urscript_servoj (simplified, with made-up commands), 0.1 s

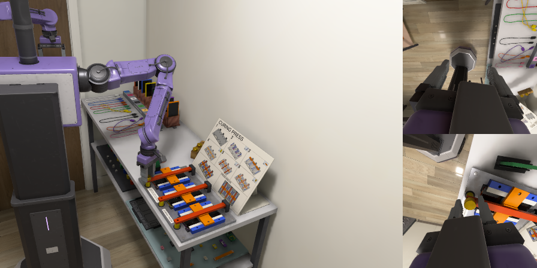R joints 132 75 -92 130 126 -63 125, -136 -419 51, 0 1 -100, 66 -76 0, 38. L joints 142 -13 38 67 12 -90 67, 515 -46 374, 0 0 -100, 0 -100 0, 94. Torso joints 829. Base. Camera -1299 -196 923, 82 -32 -48, -32 -94 9
right: servoj([2.2982, 1.3063, -1.5981, 2.2685, 2.1965, -1.1028, 2.1839])
right: rq_move(152)
left: servoj([2.4812, -0.2196, 0.6553, 1.1762, 0.2163, -1.5708, 1.1753])
left: rq_move(0)
set_torso([0.829])
set_base([0.000, 0.000, 0.0000])

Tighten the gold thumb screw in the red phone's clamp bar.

right: servoj([2.2290, 1.3054, -1.5357, 2.2690, 2.2101, -1.1150, 1.5250])
set_base([0.000, 0.000, -0.0002])
